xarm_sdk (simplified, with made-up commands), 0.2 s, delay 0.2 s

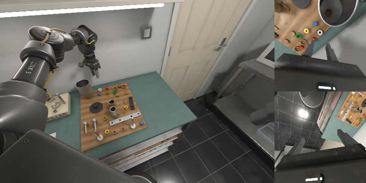R 266 -183 489, 11 16 -98, 20 96 18, 110. L 598 547 167, -3 1 -100, 25 97 0, 39. Base. Head 21 46. Camera 125 29 650, 64 25 -72, 36 -93 0
right.set_servo_cartesian([265.9, -183.0, 488.6, 169.8, 4.4, 167.5])
right.set_gripper_position(850)
left.set_servo_cartesian([598.0, 546.7, 167.5, 179.8, -1.8, 165.5])
left.set_gripper_position(301)
base.move(0.0, 0.0, 0.0)
head.move(21.2, 46.3)

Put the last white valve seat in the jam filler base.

right.set_servo_cartesian([266.1, -183.2, 488.4, 169.8, 4.4, 167.5])
left.set_servo_cartesian([594.5, 548.5, 136.5, 180.2, -0.8, 182.8])
head.move(21.1, 46.3)
